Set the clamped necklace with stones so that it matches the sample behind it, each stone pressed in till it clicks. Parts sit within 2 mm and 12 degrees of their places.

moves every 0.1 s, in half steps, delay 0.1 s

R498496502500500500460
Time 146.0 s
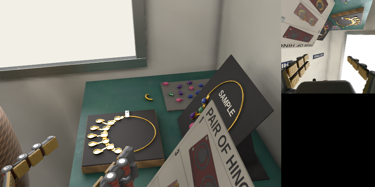C534 R477580324549507587413515547132e418481303

R500498510497496503460
R503498520493490506460
R508498537486480511500
R513502557479468517500
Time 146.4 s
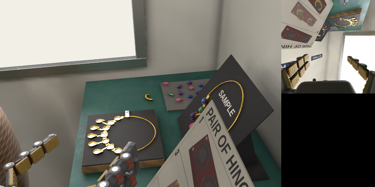C534 R478580327544511589410514542131e419480304

R517506576470458521460
R520512588462452523460
R523516593455450520460
R524522595450450515460
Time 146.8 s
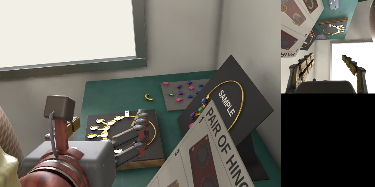C534 R482583343510537592401504509099e427473318

R522528597448450508460
R524532597449450501460
R524538597450452495460
R526544597450452487460
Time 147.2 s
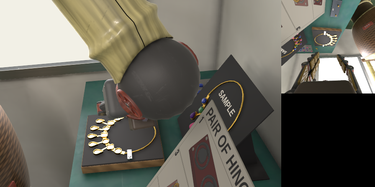C534 R488590364476569569404495471062e436467341

R528548594452452478465
R527552592455454473500
R525558591462456468500
R526562588467456464500
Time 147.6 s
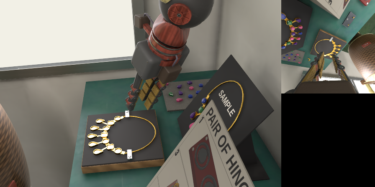C534 R495602385471591530419493441026e439465365

R526566586473456461500
R528568586480458459500
R523562575487462462500
R517552558493468469500
